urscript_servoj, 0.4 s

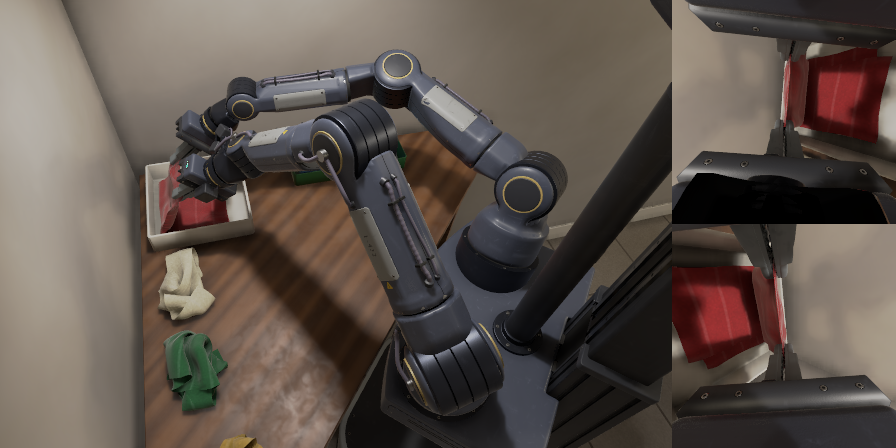R joints 8 75 52 51 -66 37 -99, 764 14 129, 57 46 -68, 49 48 73, 2. L joints -37 60 -29 79 -66 28 23, 691 89 128, 71 27 -65, -49 -48 -73, 2. Torso joints 460. Base. Camera 97 521 889, 28 -55 -78, -87 -50 4
servoj([0.1321, 1.3126, 0.9075, 0.8923, -1.1553, 0.6379, -1.7269]) # right
rq_move(250) # right
servoj([-0.6456, 1.0496, -0.4980, 1.3790, -1.1556, 0.4876, 0.4050]) # left
rq_move(250) # left
set_torso([0.460])
set_base([0.000, 0.000, 0.0000])

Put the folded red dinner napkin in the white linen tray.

servoj([0.1881, 1.2850, 0.8643, 0.9997, -1.1662, 0.6274, -1.6948]) # right
rq_move(247) # right
servoj([-0.6776, 1.0813, -0.4962, 1.4247, -1.1503, 0.4607, 0.4813]) # left
rq_move(247) # left
